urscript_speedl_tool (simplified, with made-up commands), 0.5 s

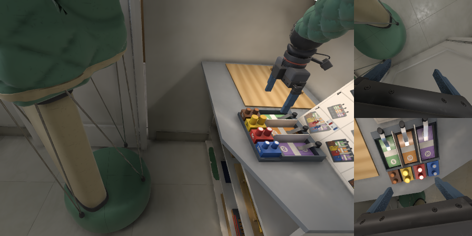R 355 345 526, 0 100 1, 6 1 -100, 110. L -625 650 908, 0 100 0, -77 0 63, 110. Base. Camera 1306, 5 65 75, 100 -7 0

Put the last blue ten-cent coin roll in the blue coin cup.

halt
